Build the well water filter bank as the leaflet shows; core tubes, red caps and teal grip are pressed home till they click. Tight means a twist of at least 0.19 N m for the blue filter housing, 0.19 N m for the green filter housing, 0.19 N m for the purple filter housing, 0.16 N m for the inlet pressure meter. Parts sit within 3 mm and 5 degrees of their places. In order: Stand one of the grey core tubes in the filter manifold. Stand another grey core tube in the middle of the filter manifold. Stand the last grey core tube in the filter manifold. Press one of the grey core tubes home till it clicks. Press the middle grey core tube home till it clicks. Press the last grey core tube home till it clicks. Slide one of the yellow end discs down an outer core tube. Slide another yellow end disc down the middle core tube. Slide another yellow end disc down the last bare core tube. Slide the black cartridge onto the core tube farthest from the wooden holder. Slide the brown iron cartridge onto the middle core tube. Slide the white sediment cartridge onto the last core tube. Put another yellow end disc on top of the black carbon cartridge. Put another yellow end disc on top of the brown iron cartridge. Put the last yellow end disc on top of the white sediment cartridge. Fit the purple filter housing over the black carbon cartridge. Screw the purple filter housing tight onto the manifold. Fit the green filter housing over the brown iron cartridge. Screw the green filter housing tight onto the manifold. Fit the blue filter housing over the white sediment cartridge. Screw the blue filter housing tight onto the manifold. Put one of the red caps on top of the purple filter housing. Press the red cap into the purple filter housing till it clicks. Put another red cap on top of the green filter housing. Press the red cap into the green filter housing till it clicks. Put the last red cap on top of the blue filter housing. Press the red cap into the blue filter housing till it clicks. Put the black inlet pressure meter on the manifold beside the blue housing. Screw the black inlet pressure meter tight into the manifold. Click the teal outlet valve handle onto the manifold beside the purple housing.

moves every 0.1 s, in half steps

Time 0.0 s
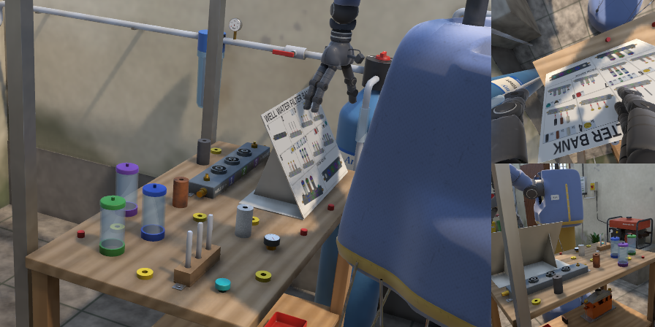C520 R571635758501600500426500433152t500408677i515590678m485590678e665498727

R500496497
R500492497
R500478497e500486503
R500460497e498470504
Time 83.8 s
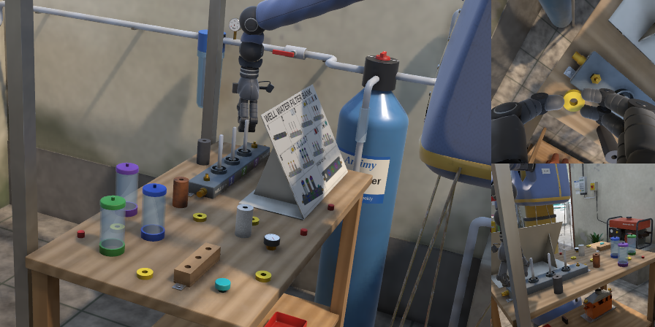C520 R512678810499600501520501402025t500475658i515522659m485523660e601542770

R552462507500464500500
R551460502499464499500
R547458495499462499500
R543454488500462500500
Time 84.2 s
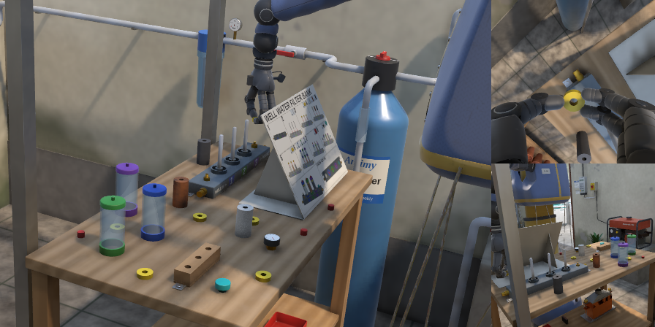C520 R522670810499600500547500411025t500475658i515522659m485523660e612535774

R534452475501464499500
R520454463500464497500
R499458452499464499500
R487466450500466500500
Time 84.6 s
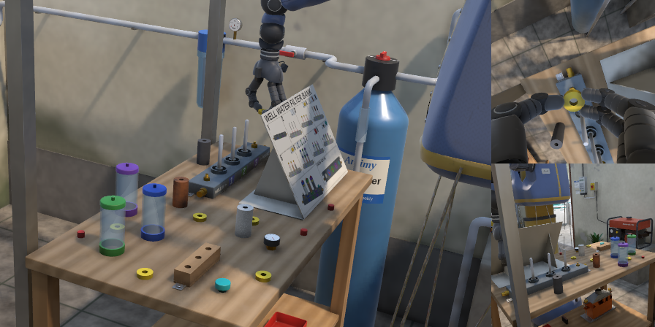C520 R524661802499600500568501427025t500475658i515522659m485523660e620529776

R478474447500466500500
R474476445499468499500e471484494
R471478445499470499500
R470478446500472500500
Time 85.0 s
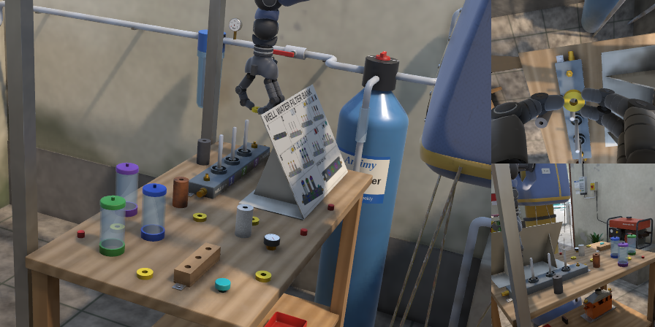C520 R518657792500600500583500445025t500475658i515522659m485523660e617525775

R470480446500474500500
R471482448499476499500
R478496458499482499500
R484510471500490500500
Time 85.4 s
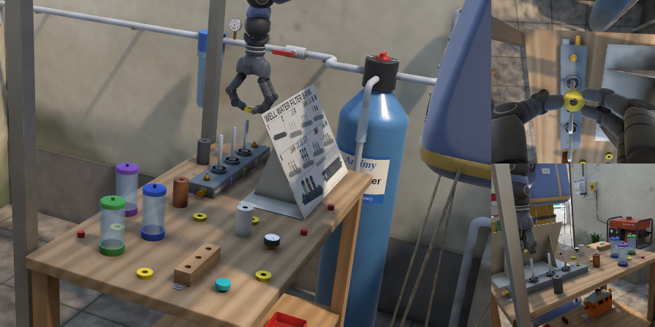C520 R512656783500600500591500458025t500475658i515522659m485523660e611523774

R494520484500496500500
R499518493
R503512497
R502504496
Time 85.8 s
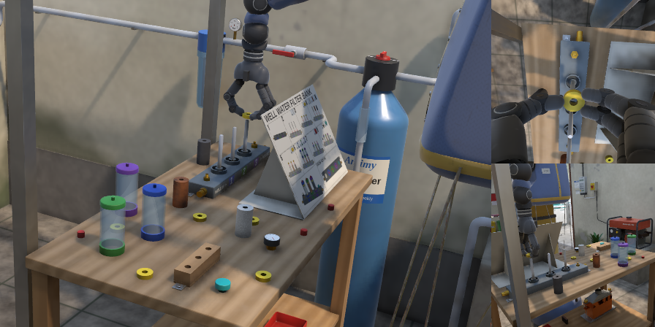C520 R512660782500600500591500459025t500475658i515522659m485523660e609525773

hold
hold
hold
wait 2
Rt500503500i500496499m500495498
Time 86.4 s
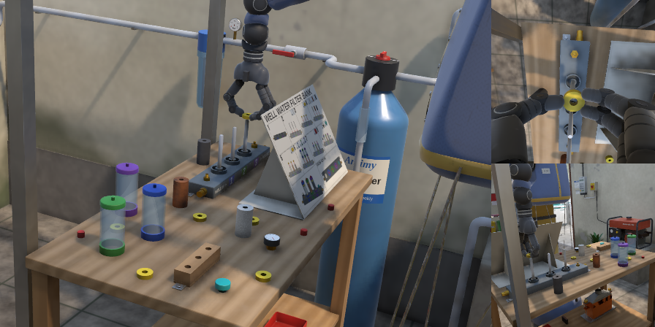C520 R512660781500600500591500459025t500475658i515522659m485523660e609526773

hold
hold
hold
hold
R499498499
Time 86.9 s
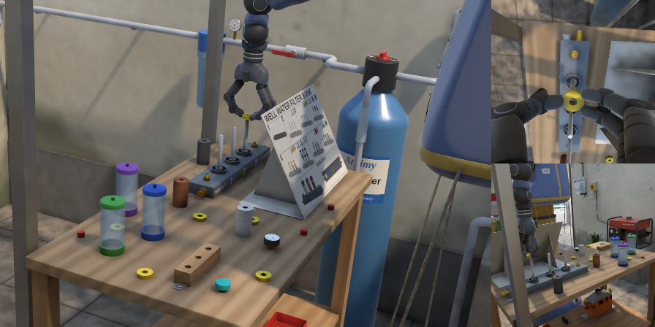C520 R512660781500600500591500459025t500474659i515521660m485522660e609526773

hold
R500496497
hold
hold
hold
